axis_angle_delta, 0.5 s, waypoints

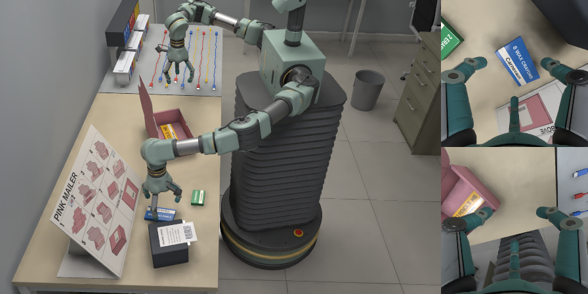R 460 -158 194, 0 0 -100, -87 -49 0, 84, tips 0 -50 147, 43 25 147, -43 25 147. L 601 434 49, 0 0 -100, 33 94 -1, 102, tips 0 58 147, 52 -30 146, -52 -30 147. Base. Camera 620 1412 1105, -17 -75 -64, -98 20 3

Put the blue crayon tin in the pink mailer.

right position: 0.0 0.0 0.0; thumb: 0.0 0.0 0.0; index: 0.0 0.1 0.0; middle: 0.0 0.1 -0.1
left position: -0.1 0.0 -3.5; rotation: 0.19 -0.15 -0.97 0.3; gripper: 8.8; thumb: 0.0 -0.2 0.0; index: -0.9 0.5 0.0; middle: 0.8 0.4 0.0
base: 0.0 0.0 0.0
